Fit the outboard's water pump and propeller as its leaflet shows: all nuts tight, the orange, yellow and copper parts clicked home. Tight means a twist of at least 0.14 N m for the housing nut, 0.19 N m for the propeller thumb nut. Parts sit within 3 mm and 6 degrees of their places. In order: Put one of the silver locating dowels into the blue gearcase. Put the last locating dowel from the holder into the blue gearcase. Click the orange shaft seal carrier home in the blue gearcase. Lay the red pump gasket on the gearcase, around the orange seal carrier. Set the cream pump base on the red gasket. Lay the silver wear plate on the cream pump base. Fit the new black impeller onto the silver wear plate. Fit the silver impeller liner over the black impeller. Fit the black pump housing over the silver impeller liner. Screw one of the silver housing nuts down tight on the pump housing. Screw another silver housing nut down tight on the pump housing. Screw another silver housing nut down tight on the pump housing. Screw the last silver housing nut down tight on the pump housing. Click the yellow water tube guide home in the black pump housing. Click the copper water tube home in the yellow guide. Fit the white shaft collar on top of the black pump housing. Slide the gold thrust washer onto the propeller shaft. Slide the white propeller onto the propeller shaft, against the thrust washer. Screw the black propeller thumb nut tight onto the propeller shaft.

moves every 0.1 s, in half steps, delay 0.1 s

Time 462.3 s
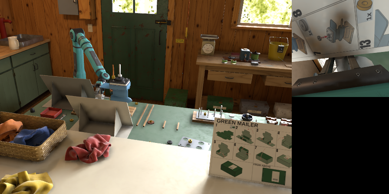C523 R408709723486534407507594533039

R513496499
R514496498
R512496499
R509496500
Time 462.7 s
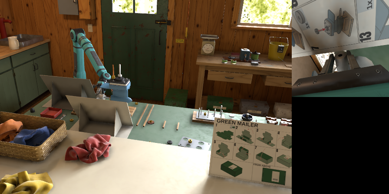C523 R411709723486534407507594533039

R505496502
hold
hold
R499496502
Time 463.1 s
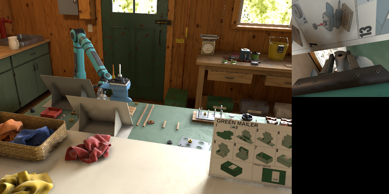C523 R412709723486534407507594533039

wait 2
R506496501
R514496498
R528496495
R537496495
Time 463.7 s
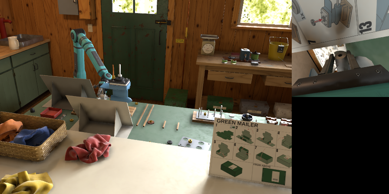C523 R415709722486534407508594533039

R540496494
R536496494498498499500
R528496495
R521496496
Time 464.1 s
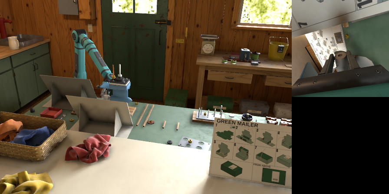C523 R422709720487534407507594533039

R513496499
R509496500
hold
R502496501
